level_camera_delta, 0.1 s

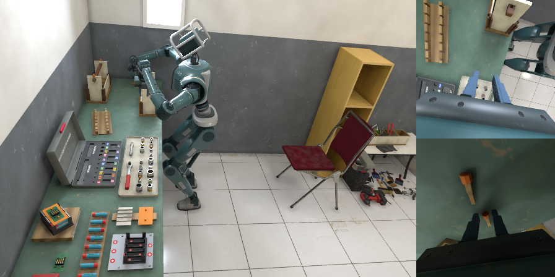R -435 1122 2382, 31 94 -13, 41 -1 91, 28. L -294 869 1713, -4 97 25, 98 0 18, 30. Base. Camera 1143, 6 56 83, 99 -11 0

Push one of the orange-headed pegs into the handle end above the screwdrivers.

R501505500500500500500 L500500500 B500500500
